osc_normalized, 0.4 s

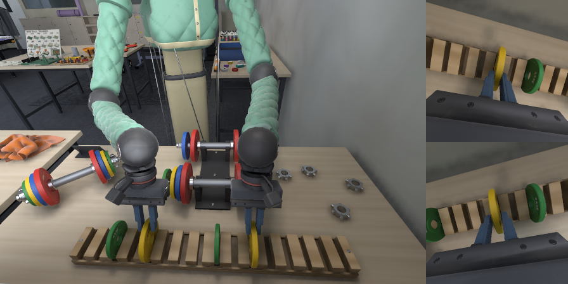R 898 -260 905, 32 -11 -94, -32 -95 0, 21. L 981 -9 906, 33 -11 -94, -32 -95 0, 13. Base. Camera 1212 -159 1365, -78 19 -59, 26 96 -3

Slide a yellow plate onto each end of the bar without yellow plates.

[-0.006, 0.002, 0.054, 0.000, 0.000, 0.000, 1.00, -0.001, -0.002, 0.052, 0.003, 0.003, 0.000, 1.00, 0.000, 0.000, 0.000]
